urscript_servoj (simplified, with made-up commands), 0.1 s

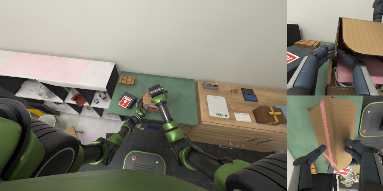R joints -28 12 88 -21 -60 -150, 573 -3 182, 8 0 -100, -100 -3 -8, 46, tips 0 -32 145, 12 31 146, -12 31 146. L joints -13 2 46 146 -50 -66, 574 92 109, 100 3 2, 2 -100 2, 0, tips 0 7 144, 12 -7 146, -12 -8 146. Torso joints 794. Base. Camera 99 11 984, 51 8 -86, 15 -99 0
right: servoj([-0.4908, 0.2076, 1.5384, -0.3705, -1.0548, -2.6120])
right: rq_move(161)
right: set_thumb([0.000, -0.032, 0.145])
right: set_index([0.012, 0.031, 0.146])
right: set_middle([-0.012, 0.031, 0.146])
left: servoj([-0.2348, 0.0310, 0.7965, 2.5523, -0.8688, -1.1466])
left: rq_move(255)
left: set_thumb([0.000, 0.007, 0.144])
left: set_index([0.012, -0.007, 0.146])
left: set_middle([-0.012, -0.008, 0.146])
set_torso([0.794])
set_base([0.000, 0.000, 0.0000])

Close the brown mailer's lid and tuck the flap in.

right: servoj([-0.4662, 0.2709, 1.4250, -0.3194, -1.0695, -2.6415])
right: rq_move(162)
right: set_index([0.012, 0.030, 0.147])
right: set_middle([-0.012, 0.030, 0.147])
left: servoj([-0.2355, 0.0316, 0.7982, 2.5513, -0.8684, -1.1466])
left: set_thumb([0.000, -0.005, 0.138])
left: set_index([0.012, 0.005, 0.140])
left: set_middle([-0.012, 0.001, 0.143])
